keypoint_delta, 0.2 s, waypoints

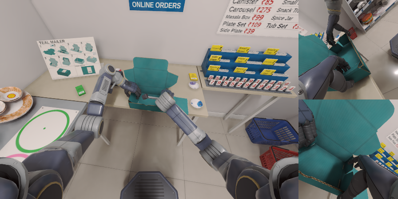R 91 551 444, 5 98 18, 24 -19 95, 96, tips 15 -14 120, 21 98 126, 4 118 121, -12 101 122, -28 100 105. L -113 566 495, 2 99 11, -100 1 9, 34, tips 15 -27 125, 21 -76 125, 4 -76 125, -12 -78 121, -27 -79 109. Base. Head 0 50. Camera 1470, 0 77 64, 100 0 0

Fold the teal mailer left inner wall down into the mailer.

R501506503499496496497506488t500499500i500500500m500488503r500500500l500500500 L500501500514500499484500502t500497499i500501501m500501500r500500500l500500500 B500500500
